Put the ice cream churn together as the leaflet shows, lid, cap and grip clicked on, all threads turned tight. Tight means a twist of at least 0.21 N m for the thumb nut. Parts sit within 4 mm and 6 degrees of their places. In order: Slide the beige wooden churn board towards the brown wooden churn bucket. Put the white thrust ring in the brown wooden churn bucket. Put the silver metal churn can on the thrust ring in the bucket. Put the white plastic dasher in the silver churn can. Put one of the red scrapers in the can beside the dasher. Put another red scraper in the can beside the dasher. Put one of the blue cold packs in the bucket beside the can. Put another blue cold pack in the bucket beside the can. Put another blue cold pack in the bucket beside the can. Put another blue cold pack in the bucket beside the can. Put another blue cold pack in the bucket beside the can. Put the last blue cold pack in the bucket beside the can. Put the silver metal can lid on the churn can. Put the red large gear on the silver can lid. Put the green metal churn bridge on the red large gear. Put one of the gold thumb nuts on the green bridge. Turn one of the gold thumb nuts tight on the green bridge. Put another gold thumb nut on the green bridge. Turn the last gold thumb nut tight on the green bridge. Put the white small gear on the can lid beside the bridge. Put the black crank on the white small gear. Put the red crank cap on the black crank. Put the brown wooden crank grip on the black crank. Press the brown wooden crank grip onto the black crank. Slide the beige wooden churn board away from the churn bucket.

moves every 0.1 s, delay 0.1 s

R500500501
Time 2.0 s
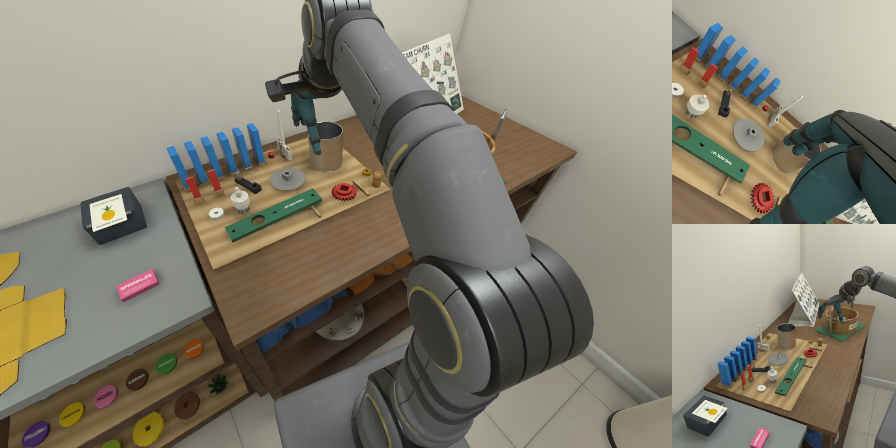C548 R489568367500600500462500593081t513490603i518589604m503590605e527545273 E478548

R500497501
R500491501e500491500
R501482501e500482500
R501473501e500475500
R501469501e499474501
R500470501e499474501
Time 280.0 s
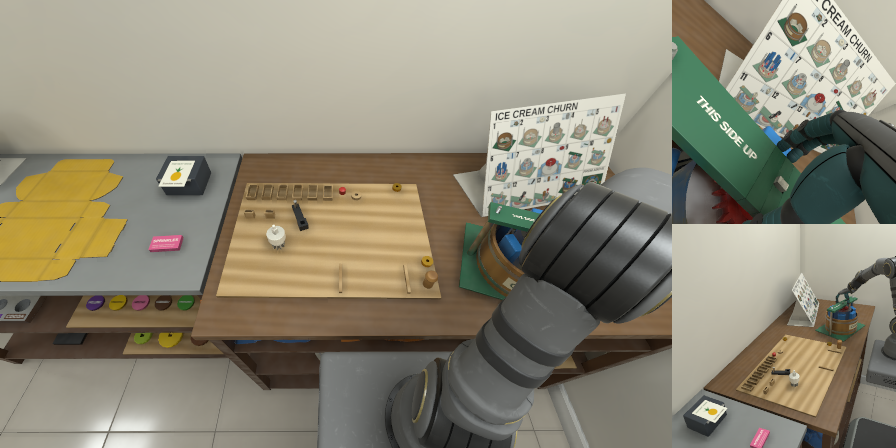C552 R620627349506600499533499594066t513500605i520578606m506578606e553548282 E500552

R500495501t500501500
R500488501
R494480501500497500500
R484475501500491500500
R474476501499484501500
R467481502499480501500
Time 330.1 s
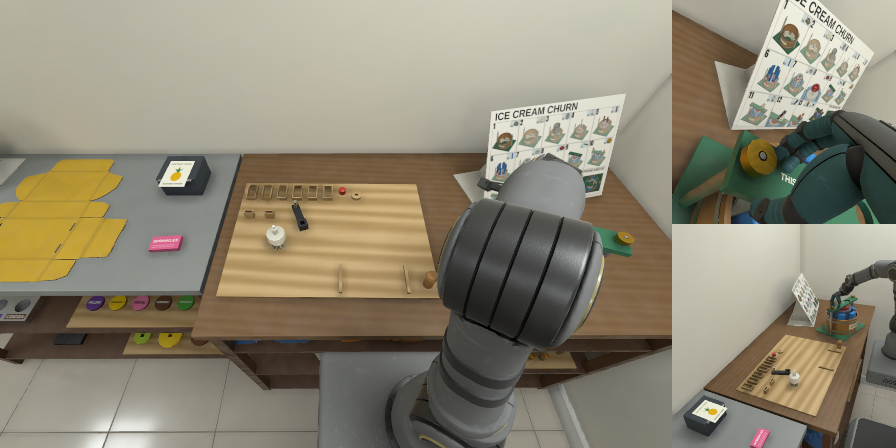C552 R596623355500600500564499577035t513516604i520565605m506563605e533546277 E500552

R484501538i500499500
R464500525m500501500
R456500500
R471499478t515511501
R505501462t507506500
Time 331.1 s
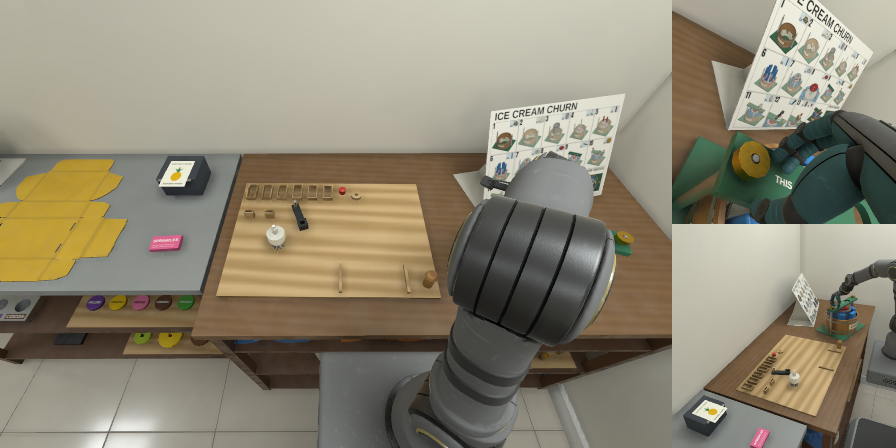C552 R598622356500600500564499577033t513517604i520563605m505562605e535546278 E500552

R472502534m500501500
R459500512t502501500m500501500
R459500489t513506501i500501500e477495475
R488500469t513511501
R520500460t503503500
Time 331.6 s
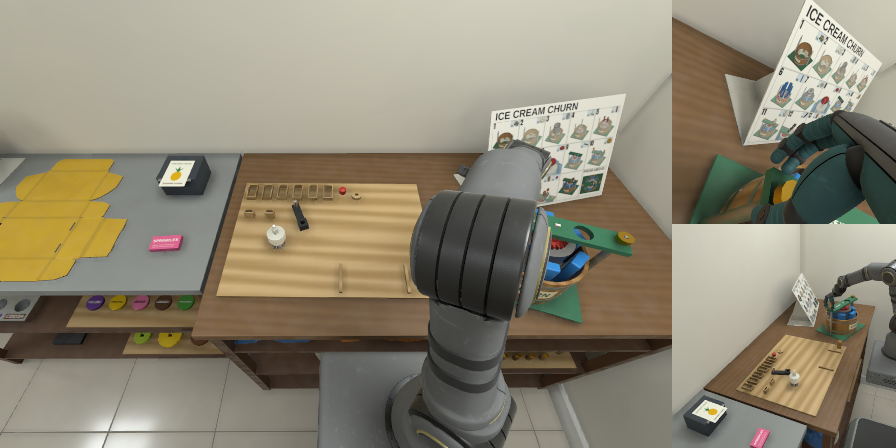C552 R587623361501600500564499577035t512515604i520562605m505562605e530548281 E500552

R536501475e524494490
R538501495t498499500m497488498e521501512
R531500513i496490499m498491498e512507529
R509501519m499498500e504506522
R486503513i500499500e495502504
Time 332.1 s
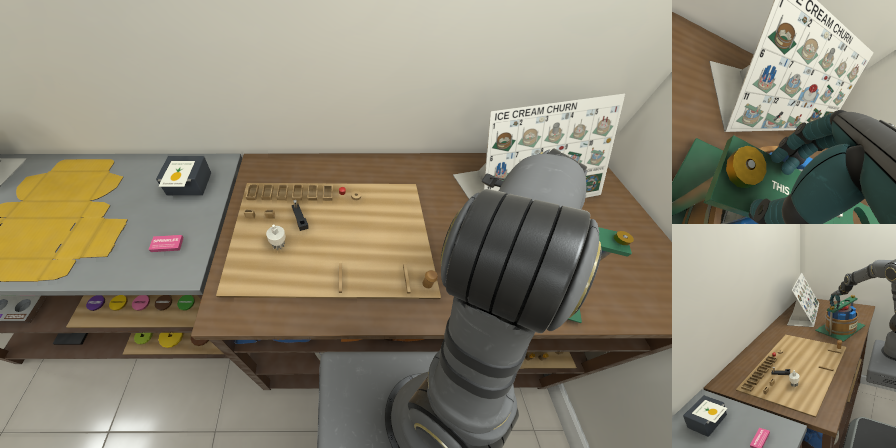C552 R599623357500600500564500577033t513516605i520563605m505561605e535547280 E500552

R476502504
Rm500501500
Rt502501500
Rt501501500
hold
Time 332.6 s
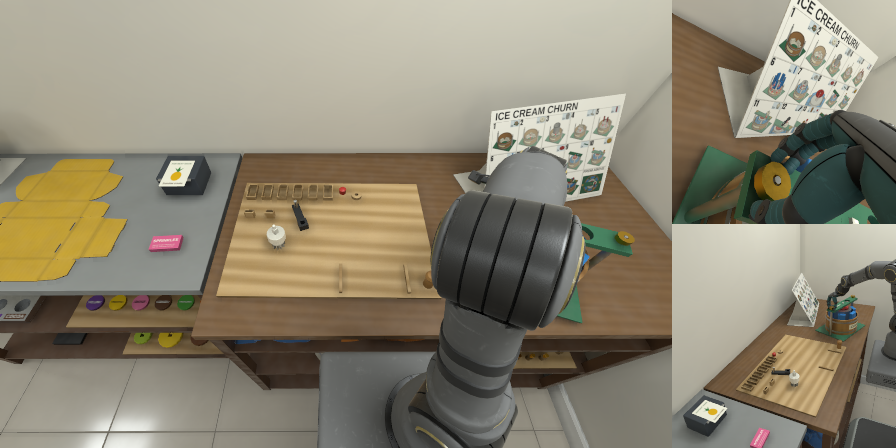C552 R593623359500600500564499577034t513516605i520562605m505563605e533547280 E500552

R500500500t500501500i500499500m500499500
Rt500505500i500495500m500495500
Rt500505500
Rt500505500i500495500m500495500
Rt499500500i500495500m500495500
Rt500499500i499500500m500495500
Rt500504499i499498499m500499499
Rt502519495i499492498m500494497
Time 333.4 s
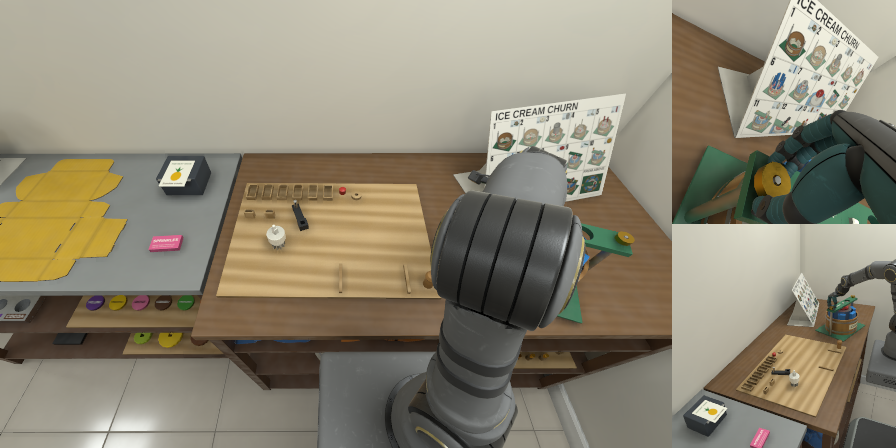C552 R593623359500600500564499577026t513518605i520558606m505556606e533547280 E500552

Rt503528490i499487496m500490495
Rt502525492
Rt502524492i498487496m500489496
R501500501500506501500
R500500501499513501500
R500500501499520501500
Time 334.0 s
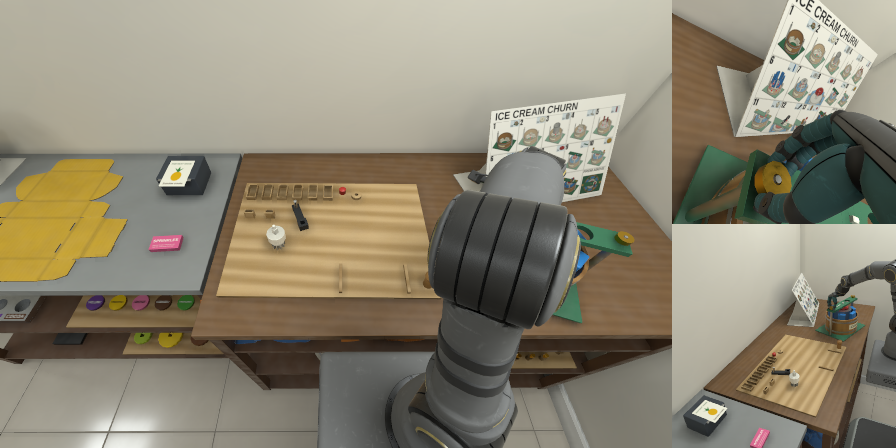C552 R593623359500600500566500575022t512522604i521556605m505556605e532547280 E500552

R500500501500523500500t504527490i498486496m499488495
R500500500500524500500t506530488i497485495m499486494
R500500500500523500500t508533485i497484494m499484493
R500500500499523500500t510533485
R501500500499523500500t512533485
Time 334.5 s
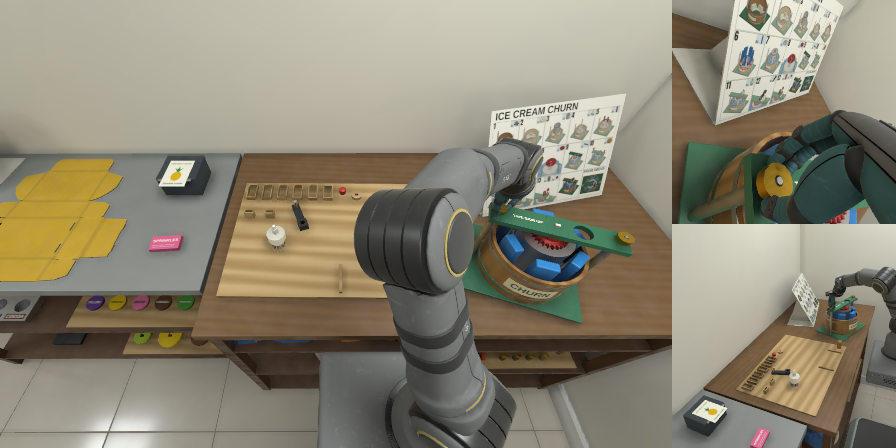C552 R592623359499600500587501549021t506523604i520555605m506557605e519554289 E500552

R501499500500520499500m499483492
R500499501500515499500
R500499501500511500500t515532485i497483494
R500499501500509500500
R500499501500508500500
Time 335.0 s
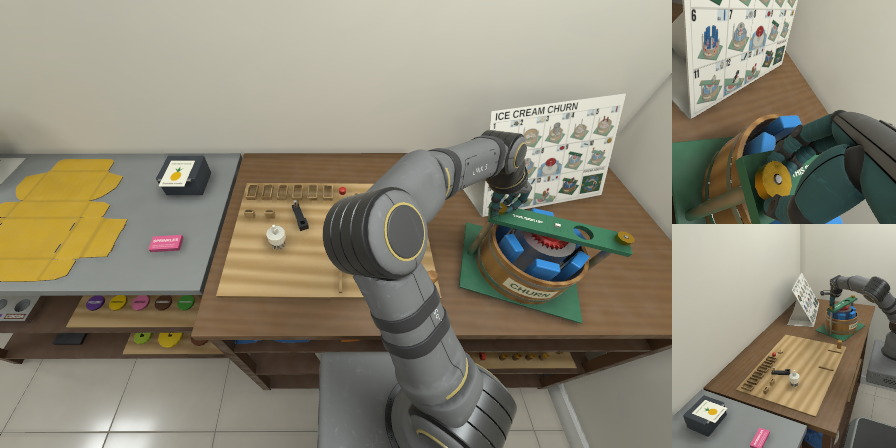C552 R593624358500600500597500526019t505524603i522555605m506555605e512562296 E500552

R500499502500507500500t517532485i495483494
R500499502500508500500
R500499502500508501500t518532485
R500499502500508500500
R500500502500508500500t519532484i496482493
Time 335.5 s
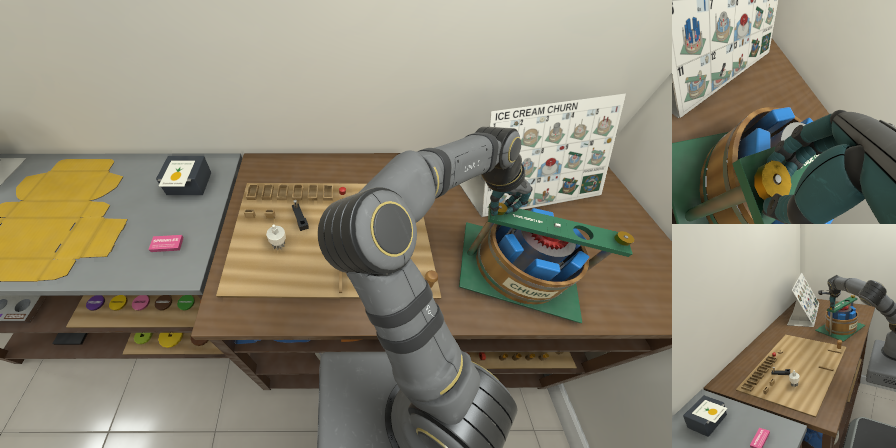C552 R593623359500600500599500515019t506524603i521556605m506555605e510565299 E500552

R500499502500508500500
R500499504500508500500
R500499506500511500500t517532484i498480493m499490496
R500499506500516500500
R500499506500521500500
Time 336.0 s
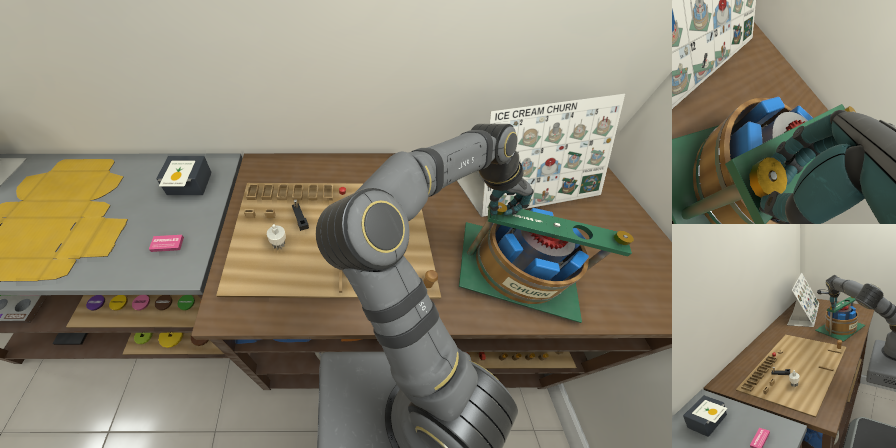C552 R593623358500600500600500503017t509524603i520557605m505551603e509569302 E500552

R500500506500523500500
R500500506500520500500t519532483i496480492m500492496
R500499507500514500500t509530487i497483494m500492496
R501499508501510500500
R502499508501508500500
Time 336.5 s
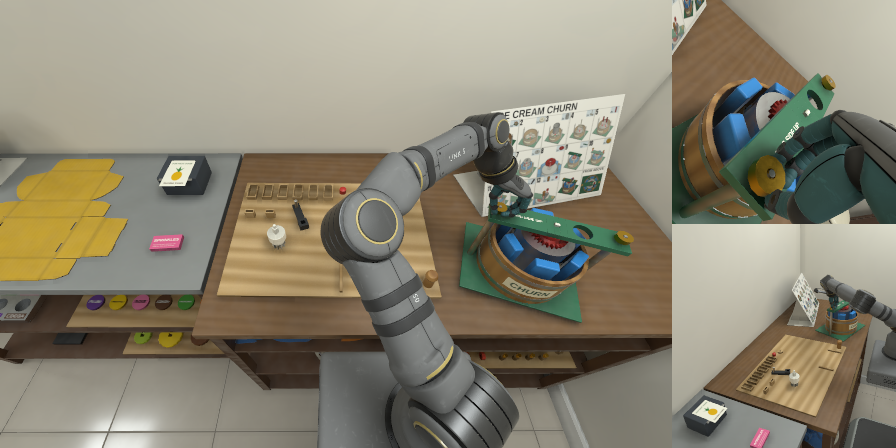C552 R593624358500600499596500473010t505529602i519556605m505547602e510575309 E500552

R501499507501507501500t511523489
R501499507500507501500t513526488i497479493m500490496
R501499507500505500500
hold
Rt511514493i497481493m499489495
